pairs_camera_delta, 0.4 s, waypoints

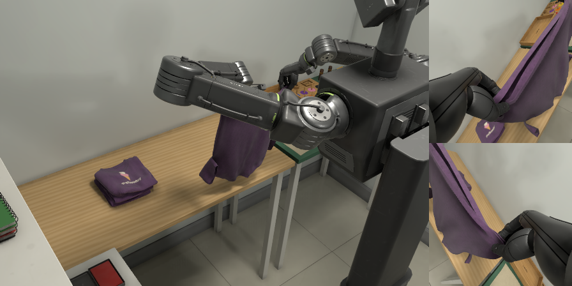R 248 -180 1557, -4 80 59, -85 -34 40, 0, tips 14 37 103, 17 49 106, 3 47 105, -10 41 102, -23 43 92. L 47 -98 1435, -3 80 60, 24 58 -77, 0, tips 13 -34 103, 16 -46 105, 3 -45 104, -10 -42 103, -23 -44 92. Base. Camera 1181, 3 -81 -59

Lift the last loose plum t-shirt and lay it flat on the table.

R: position x=-2 y=-1 z=+4 rotation rx=-0.2 ry=+0.0 rz=+0.0 thumb thumb_x=+1 thumb_y=+15 thumb_z=-7 index index_x=+0 index_y=-14 index_z=-5 middle middle_x=+1 middle_y=-4 middle_z=-2 little little_x=+0 little_y=+0 little_z=+0 | L: position x=-2 y=-1 z=+4 rotation rx=-0.2 ry=+0.0 rz=-0.2 thumb thumb_x=+2 thumb_y=-16 thumb_z=-7 index index_x=+0 index_y=+10 index_z=-4 middle middle_x=+0 middle_y=+3 middle_z=-1 ring ring_x=+0 ring_y=-1 ring_z=+0 little little_x=+0 little_y=-1 little_z=+0 | base forward=+0 left=+0 turn_left=+0.0
